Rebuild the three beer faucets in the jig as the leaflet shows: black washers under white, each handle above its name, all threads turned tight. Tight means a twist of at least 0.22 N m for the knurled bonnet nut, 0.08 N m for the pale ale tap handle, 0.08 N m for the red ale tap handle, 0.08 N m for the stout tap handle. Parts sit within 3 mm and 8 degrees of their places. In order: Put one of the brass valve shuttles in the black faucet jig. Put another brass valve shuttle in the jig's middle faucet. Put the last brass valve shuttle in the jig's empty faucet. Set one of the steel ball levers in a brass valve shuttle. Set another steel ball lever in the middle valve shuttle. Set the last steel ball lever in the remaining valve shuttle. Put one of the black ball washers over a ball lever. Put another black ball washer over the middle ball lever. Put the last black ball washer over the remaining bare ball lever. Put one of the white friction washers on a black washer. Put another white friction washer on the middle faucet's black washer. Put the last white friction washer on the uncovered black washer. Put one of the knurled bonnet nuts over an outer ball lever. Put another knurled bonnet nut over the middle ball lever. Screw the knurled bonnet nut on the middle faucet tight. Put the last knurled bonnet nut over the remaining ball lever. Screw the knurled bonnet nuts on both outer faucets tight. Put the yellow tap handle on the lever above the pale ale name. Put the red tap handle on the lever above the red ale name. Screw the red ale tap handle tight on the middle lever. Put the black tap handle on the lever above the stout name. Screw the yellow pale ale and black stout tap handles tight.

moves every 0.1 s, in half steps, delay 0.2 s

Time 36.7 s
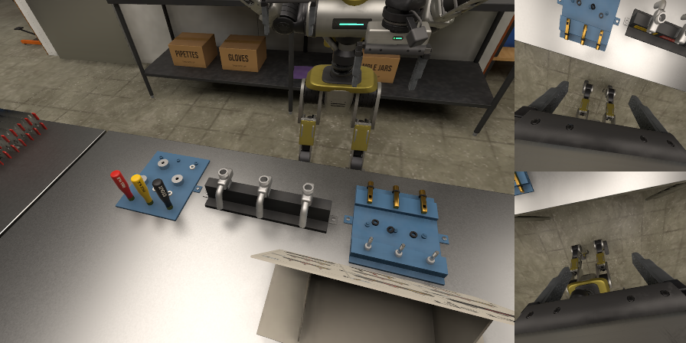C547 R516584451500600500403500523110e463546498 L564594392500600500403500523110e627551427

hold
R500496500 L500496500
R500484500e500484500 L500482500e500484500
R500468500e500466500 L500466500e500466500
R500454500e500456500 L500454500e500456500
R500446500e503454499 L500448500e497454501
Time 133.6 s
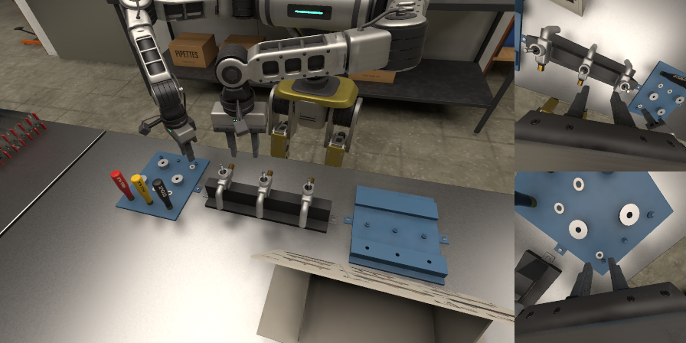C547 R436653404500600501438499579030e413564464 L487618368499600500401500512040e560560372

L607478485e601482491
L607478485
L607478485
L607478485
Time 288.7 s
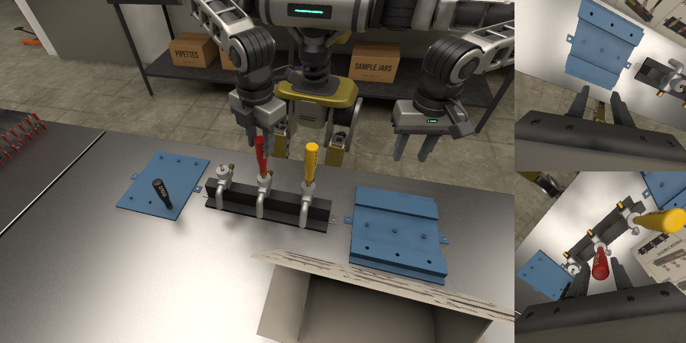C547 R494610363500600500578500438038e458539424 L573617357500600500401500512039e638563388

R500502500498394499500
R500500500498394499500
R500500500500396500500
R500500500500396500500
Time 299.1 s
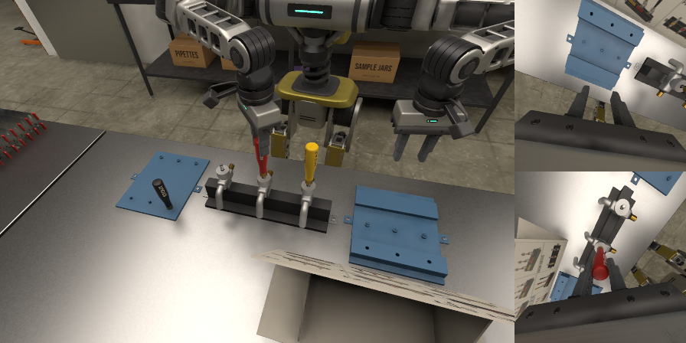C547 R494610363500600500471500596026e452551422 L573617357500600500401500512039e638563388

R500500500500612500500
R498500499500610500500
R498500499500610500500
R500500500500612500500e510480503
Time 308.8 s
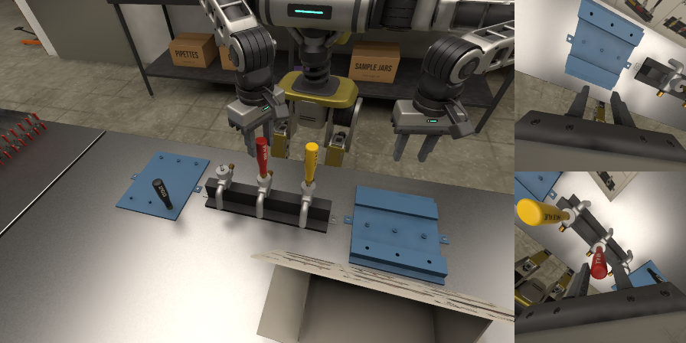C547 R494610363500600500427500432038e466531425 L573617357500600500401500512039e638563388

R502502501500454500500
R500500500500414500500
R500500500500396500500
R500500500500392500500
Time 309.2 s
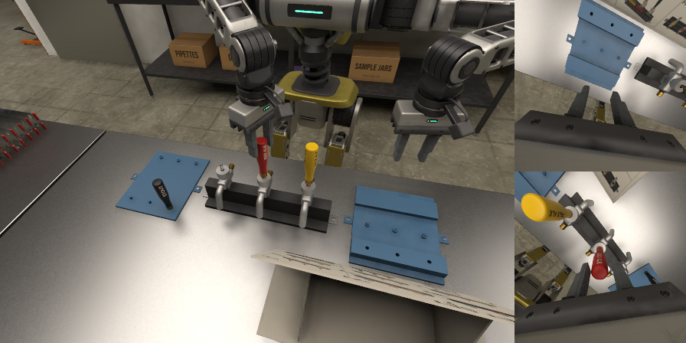C547 R494610363500600500438500422038e465532425 L573617357500600500401500512039e638563388

R500500500500390500500
R500500500500390500500
R500500500500392500500e489514496
R500500500500392500500
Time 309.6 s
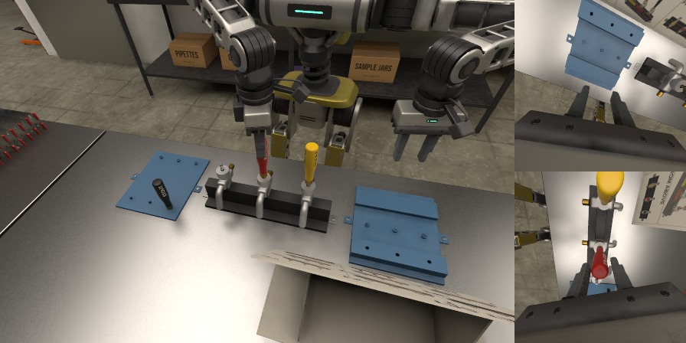C547 R494610363500600500503500400038e460536424 L573617357500600500401500512039e638563388

R502500501500390500500
R500502500500390500500
R500500500500392500500
R500500500500392500500
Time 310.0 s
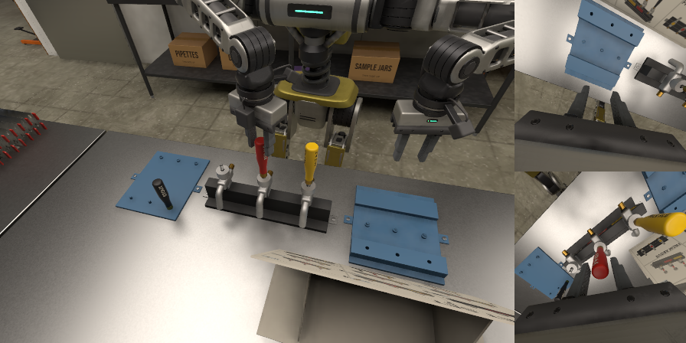C547 R494610363500600500581500442038e457540423 L573617357500600499401500512039e638563388

R500500500500392500500
R500500500500392500500
R500500500500390500500e494510498
R500500500500390500500
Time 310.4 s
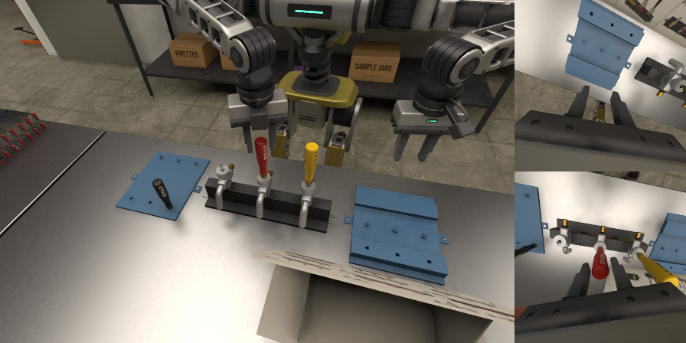C547 R494610363500600500598500519038e455544422 L573617357500600500401500512039e638563388

R500500500500392500500
R500502500500392500500
R500500500500390500500
R500500500500390500500
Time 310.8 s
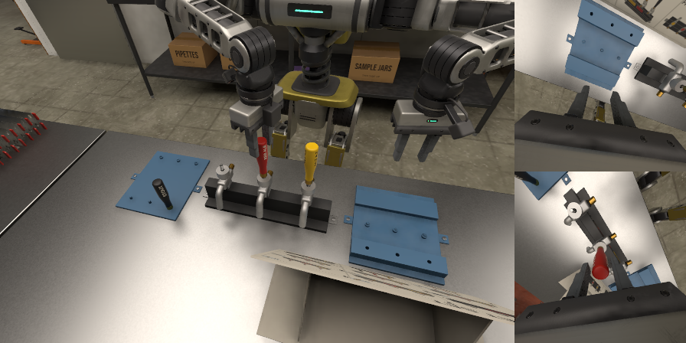C547 R494610363500600500561500579038e453547422 L573617357500600499401500512039e638563388

R500500500500392500500
R500502500500392500500
R500500500500390500500e498506499
R500500500500390500500
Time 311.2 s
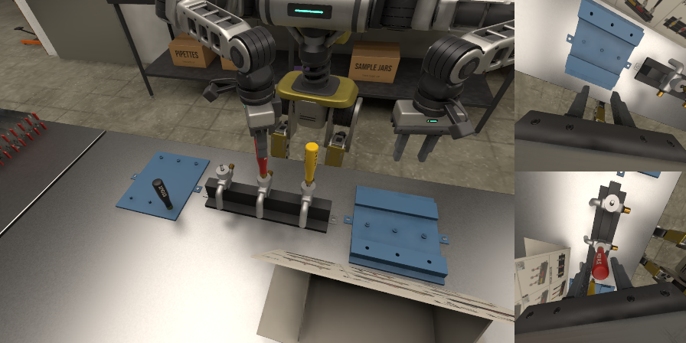C547 R494610363500600500474500597038e452551421 L573617357500600500401500512039e638563388

R500500500500392500500
R500500500502392501500
R500500500500392500500
R502500501500398500500
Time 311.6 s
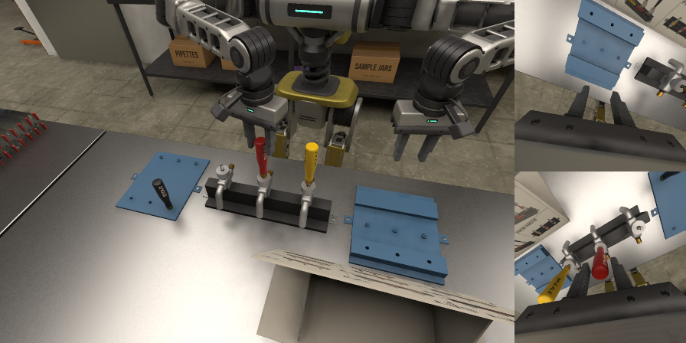C547 R494610363500600500412500547038e451553421 L573617357500600500401500512039e638563388

R500500500500436500500
R500500500500476500500
hold
R500500500500500500462
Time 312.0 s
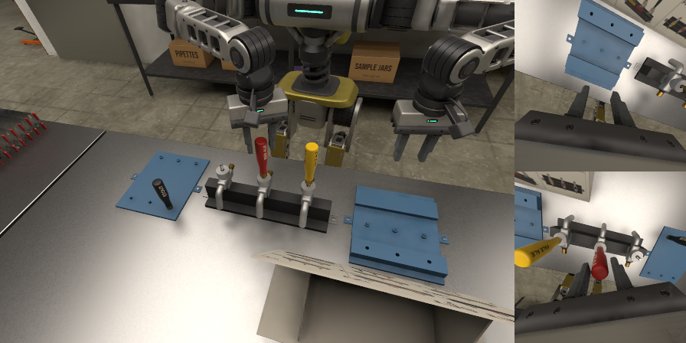C547 R494610363500600500401500484038e451555421 L573617357500600500401500512039e638563388

hold
hold
hold
R500500500500508500500
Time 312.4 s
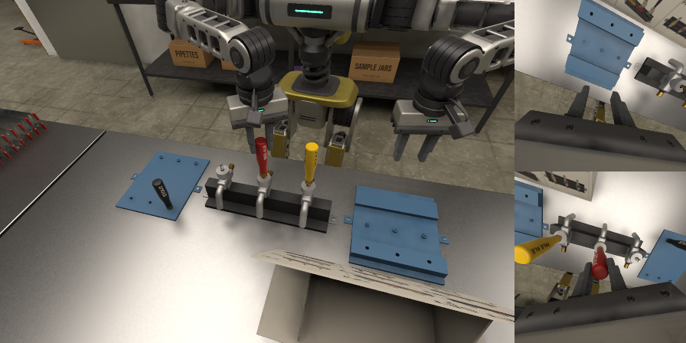C547 R494610363500600500402500479026e451555421 L573617357500600500401500512039e638563388

R500500500500546500500
R498500499500586500500e504486501
R498500499500604500500
R500500500500608500500
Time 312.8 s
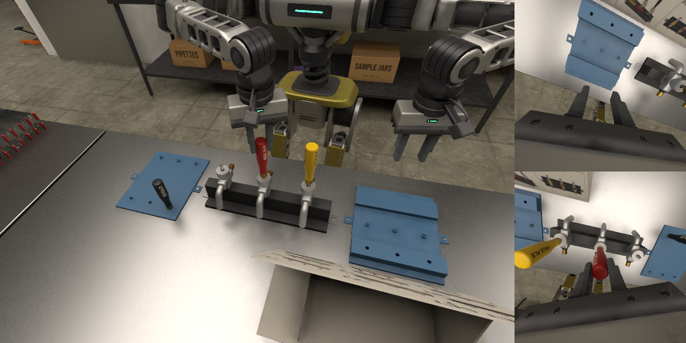C547 R494610363500600500400500494026e451555421 L573617357500600500401500512039e638563388

R500500500500608500500
R500500500500608500500
R498500499500608500500
R498500499500608500500
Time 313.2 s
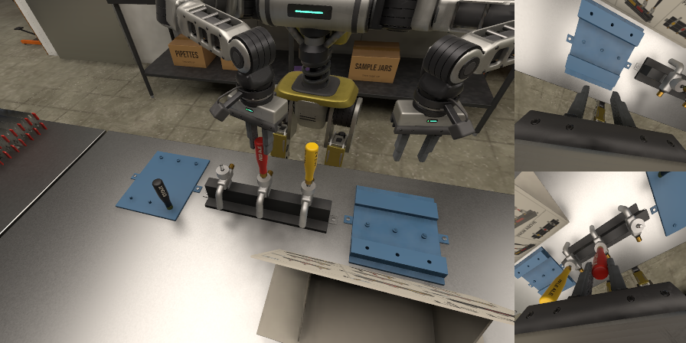C547 R494610363500600500425500567026e451552421 L573617357500600500401500512039e638563388

R498500499500608500500e506482502
R500500500500608500500
R500500500500608500500
R498500499500606500500
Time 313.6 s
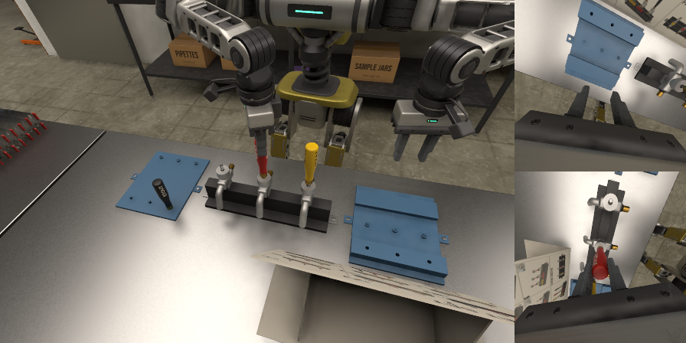C547 R494610363500600500497500600026e452550422 L573617357500600499401500512039e638563388

R498498499500606500500
R500498500500608500500
R500498500500608500500e510480503
R500498500500608500500
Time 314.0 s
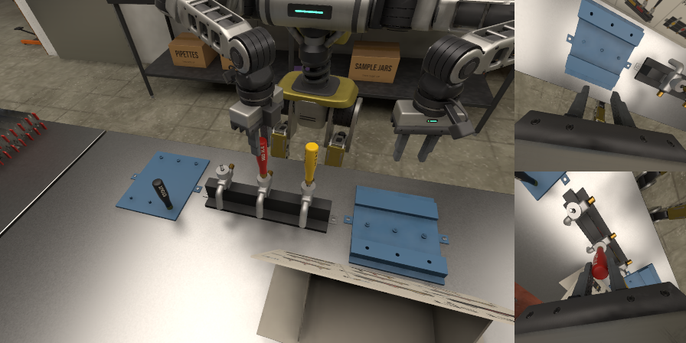C547 R494610363500600500570500572026e453547422 L573617357500600500401500512039e638563388

R498498499500608500500
R498498499500608500500
R498498499500608500500
R500498500500608500500
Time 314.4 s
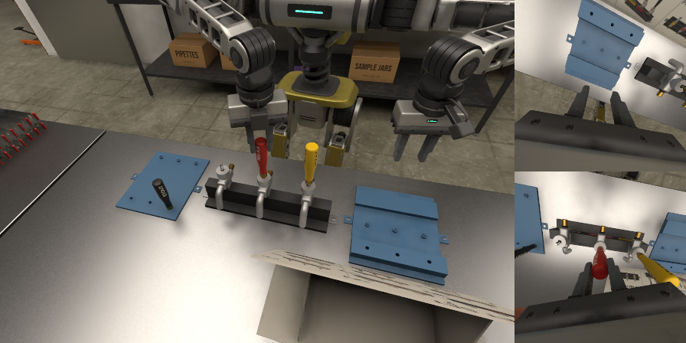C547 R494610363500600500600500509026e455543423 L573617357500600500401500512039e638563388

R500498500500608500500e515476505
R500498500500604500500
R498502499500582500500
R500506500500560500500
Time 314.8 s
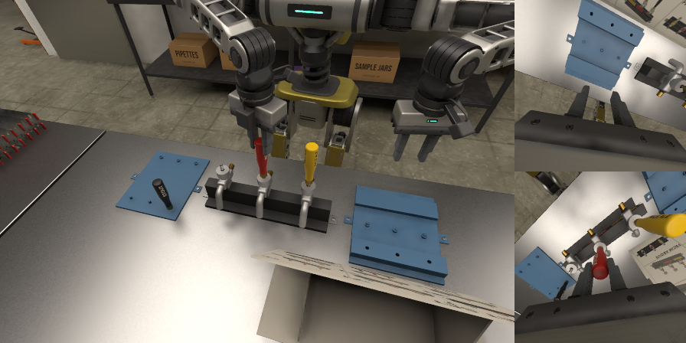C547 R494610363500600500569500427026e457540423 L573617357500600500401500512039e638563388

R500508500500570500500
R500508500500590500500
R502506501500602500500
R502506501500598500500
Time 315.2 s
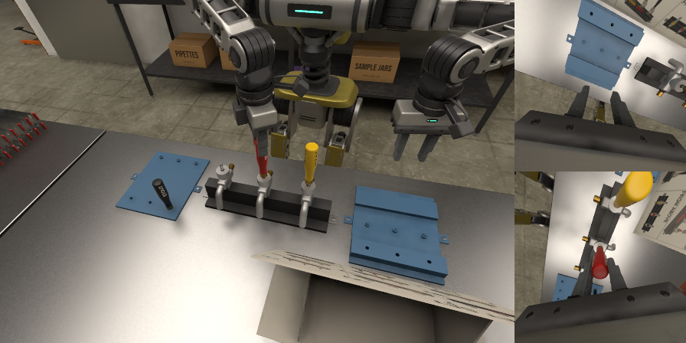C547 R494610363500600500520500402026e460537424 L573617357500600499401500512039e638563388

R500506500500562500500
hold
hold
R500506500500502500500
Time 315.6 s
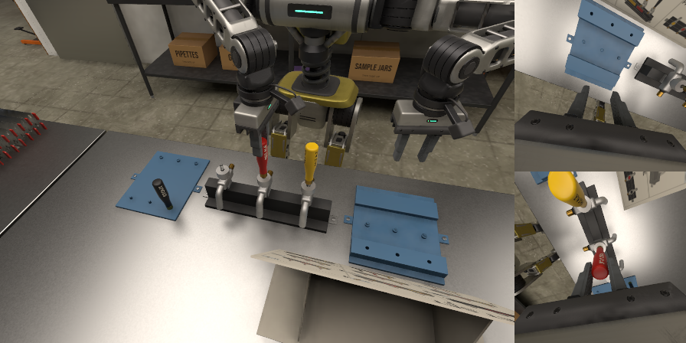C547 R494610363499600500458500409026e463534424 L573617357500600500401500512039e638563388

hold
hold
R500506500500500500512
hold
hold
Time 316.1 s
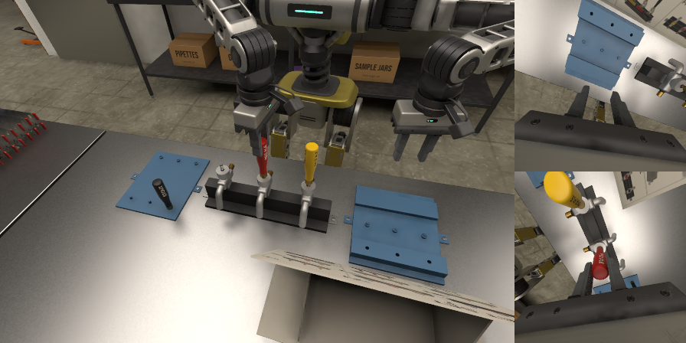C547 R494610363500600500457500410026e463534424 L573617357500600499401500512039e638563388

hold
R500500500500492500500
R500498500500454500500
R498500499500412500500
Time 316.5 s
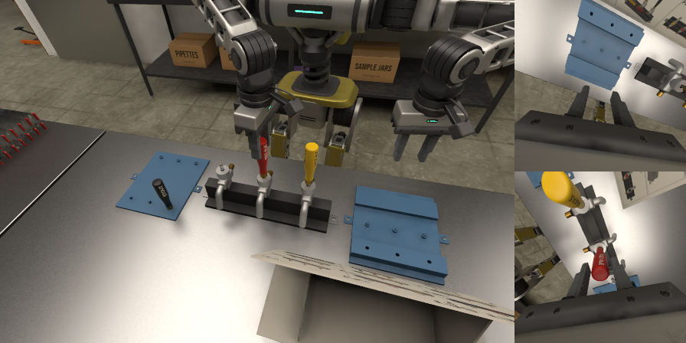C547 R494611363500600500457500410038e463534424 L573617357500600500401500512039e638563388

R500500500500392500500
R500500500500390500500
R500500500500390500500e487516496
R500500500500388500500
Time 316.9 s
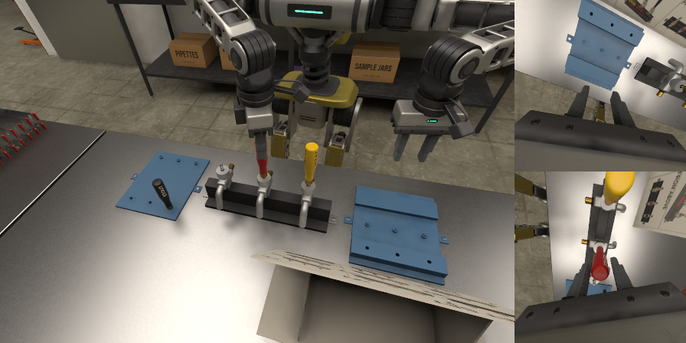C547 R494611363500600500520500402038e460537424 L573617357500600500401500512039e638563388

R500500500500388500500
R500502500500388500500
R500502500500388500500
R500500500500388500500
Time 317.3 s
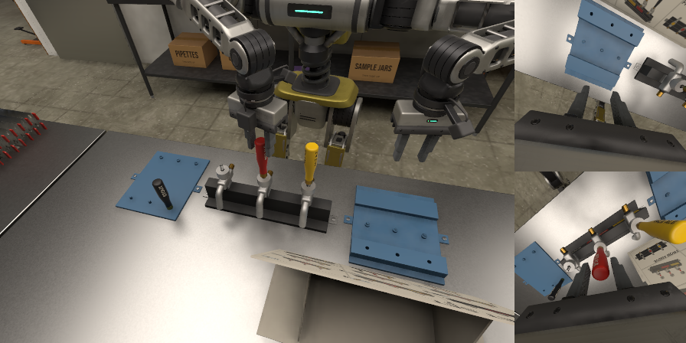C547 R494611363500600500586500449038e456541423 L573617357500600499401500512039e638563388

R500500500500390500500
R500500500500390500500e494512498
R500500500500388500500
R500500500500388500500
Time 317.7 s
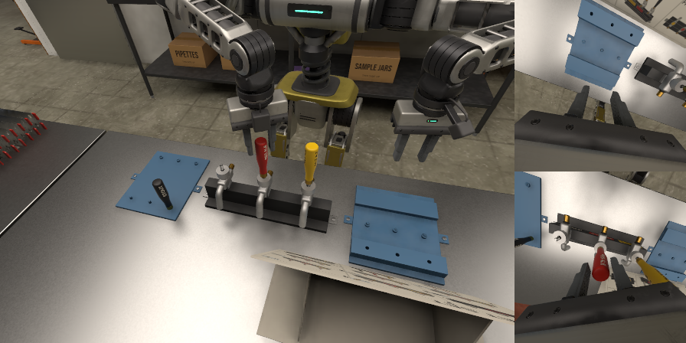C547 R494611363500600500595500530038e454545422 L573617357500600500401500512039e638563388

R500500500500388500500
R500498500500396500500
R500484500500436500500
R498466499500478500500
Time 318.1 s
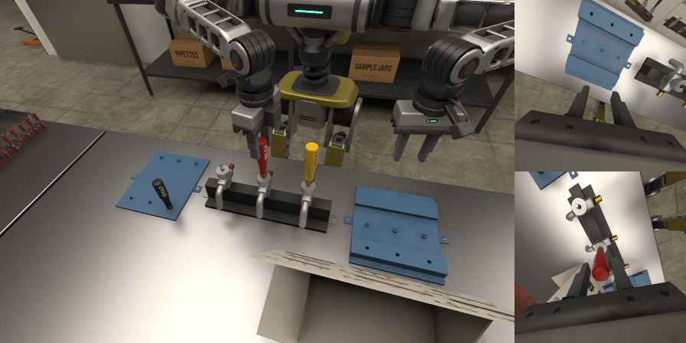C547 R494611363500600500542500591038e453549422 L573617357500600500401500512039e638563388

R492454500500496500500
R483454501500498500503
R466470502500492500500
R449488503500482500500
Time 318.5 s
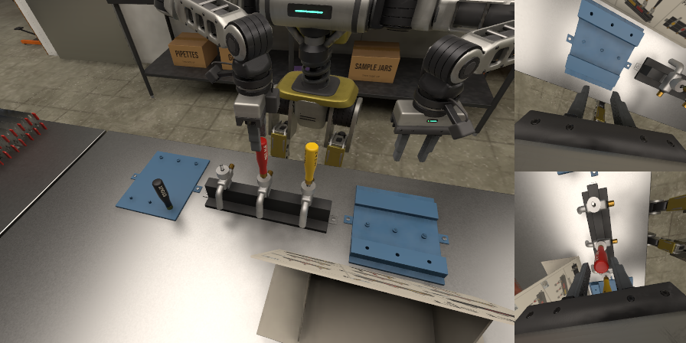C547 R493604363500600500523500597038e452547423 L573617357500600500401500512039e638563388

R434506503500472500500e464502520
R426518502500466500500
R417526504500466500500
R411532504500466500500
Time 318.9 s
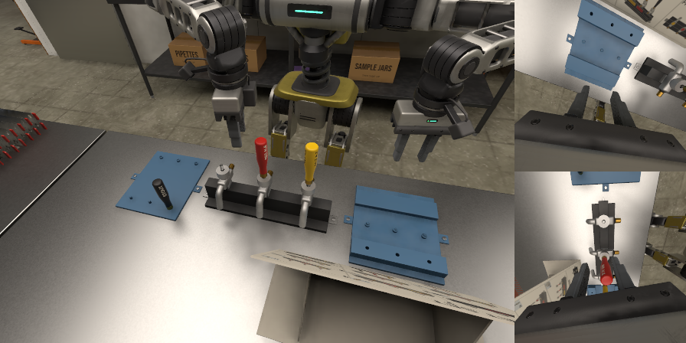C547 R481602364500600500507500600041e447546426 L573617357500600500401500512039e638563388

R406532505500464500500
R406532505500464500500
R409532503499464502500
R410532501499464502500
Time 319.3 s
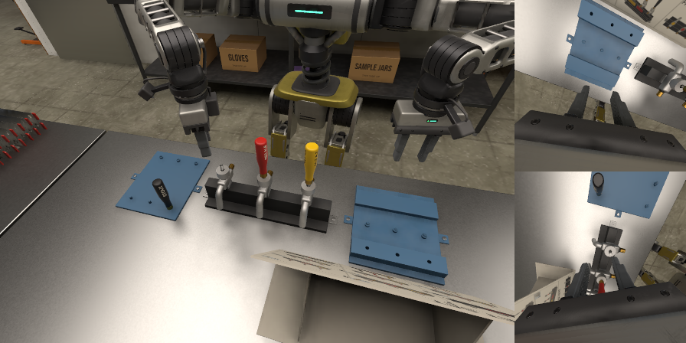C547 R464608364501600500484500599041e437551432 L573617357500600500401500512039e638563388

R415532503502466501500
R422534503500466500500
R430536503500464500500
R439536502499466502500
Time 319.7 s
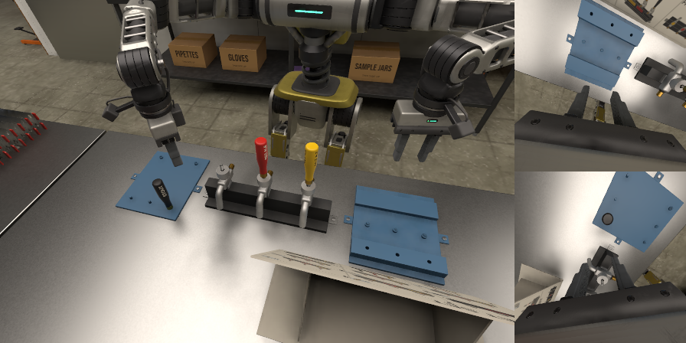C547 R442616365501600500456500590041e431557436 L573617357500600500401500512039e638563388

R445546502499478502500
R449558501500490500500
R466554502
R485538502
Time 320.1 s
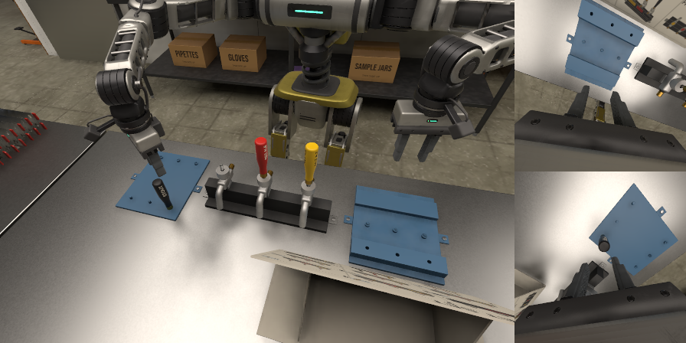C547 R431623366500600500439500579041e428562438 L573617357500600499401500512039e638563388

R496520501
hold
hold
hold
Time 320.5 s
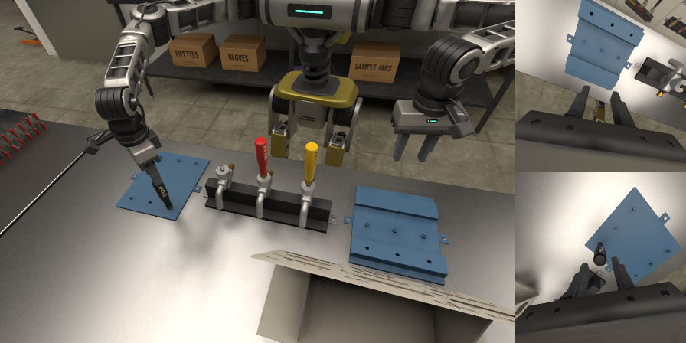C547 R426632366501600500438500579041e428567437 L573617357500600500401500512039e638563388

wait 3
R500514500
R498530499
R498542499
R500542500
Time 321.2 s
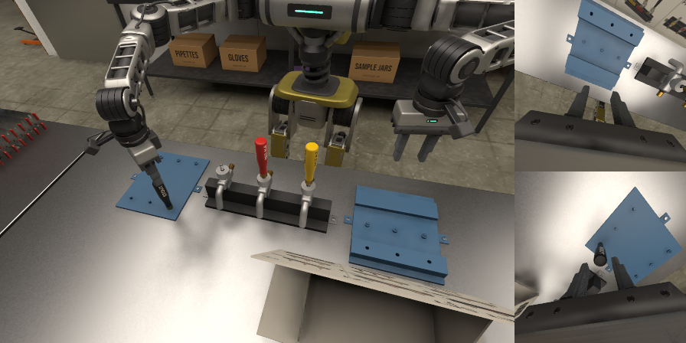C547 R426633366500600500438500579041e428567437 L573617357500600500401500512039e638563388

R502536501
R500522500
R500510500
hold
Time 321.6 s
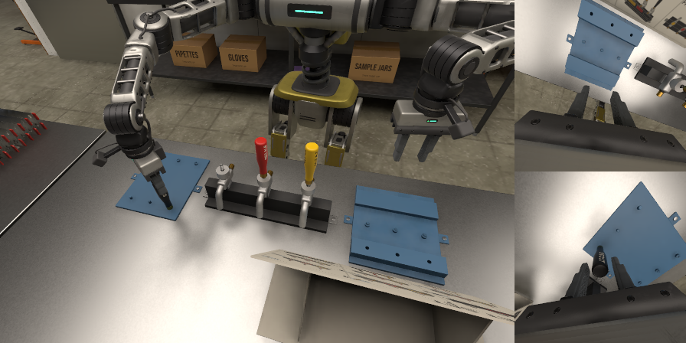C547 R426642366500600500438500579041e428572436 L573617357500600500401500512039e638563388

R500500500
R500500500500500500460
hold
hold
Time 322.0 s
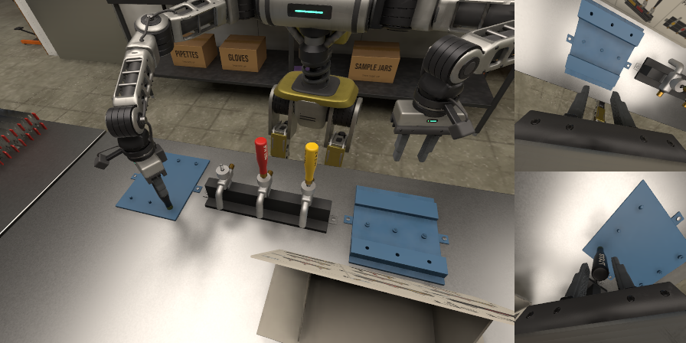C547 R426643366500600500438500579041e429572436 L573617357500600500401500512039e638563388

hold
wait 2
R500486500e499484497 L485492500
R500470500e498478499 L466484500
R503454499 L444474497
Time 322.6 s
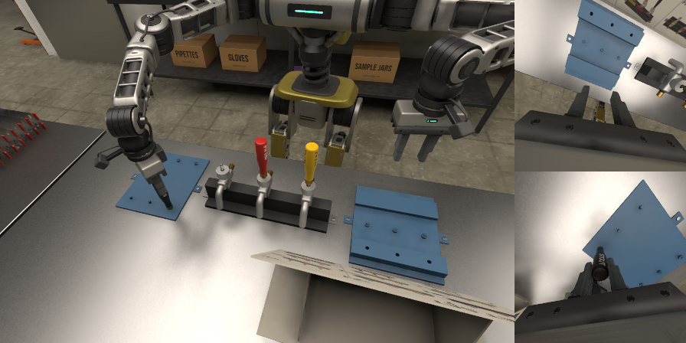C547 R426643366500600500438500579026e429572436 L573617357500600500401500512039e638563388

R508446500 L425466498
R524434503 L415460499
R544424507 L411458498
R560424508 L409458497e417464464
